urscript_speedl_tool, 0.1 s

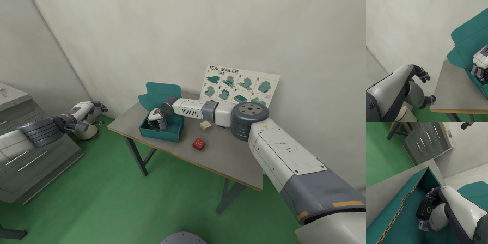R -146 514 525, 6 95 30, -98 0 21, 56, tips 15 12 124, 23 82 126, 6 82 125, -10 40 62, -22 39 56. L -374 367 433, 12 82 55, 0 56 -83, 43, tips 15 -18 125, 24 -76 126, 6 -76 126, -10 -40 67, -22 -39 59. Base. Head 0 43. Camera 1340, 0 68 73, 100 0 0

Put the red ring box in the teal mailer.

speedl(in_tool([-0.023, 0.000, -0.072, 0.00, 0.00, 0.00]), a=5) # right
rq_move(107) # right
set_thumb([0.000, 0.000, 0.000]) # right
set_index([0.000, 0.000, 0.000]) # right
set_middle([0.000, 0.000, 0.000]) # right
set_ring([0.001, -0.004, 0.014]) # right
set_little([0.000, 0.000, 0.000]) # right
speedl(in_tool([0.000, 0.000, 0.000, 0.00, 0.00, 0.00]), a=5) # left
rq_move(140) # left
set_thumb([0.000, 0.000, 0.000]) # left
set_index([0.000, 0.000, 0.000]) # left
set_middle([0.000, 0.000, 0.000]) # left
set_ring([0.000, 0.000, 0.000]) # left
set_little([0.000, 0.000, 0.000]) # left
set_base([0.000, 0.000, 0.00])
set_head([0.00, 0.00])
